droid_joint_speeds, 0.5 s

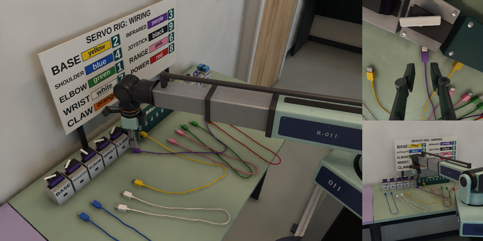R joints 58 85 146 145 0 -85 -13, 452 -632 869, 0 0 -100, -70 -71 0, 28. Torso joints 672. Base. Camera 752 72 1608, -44 -62 -65, -82 58 1

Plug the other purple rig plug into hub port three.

[0.03, -0.10, -0.015, -0.015, 0.05, 0.27, -0.04, 0.71, 0.000, 0.000, 0.000, 0.000]
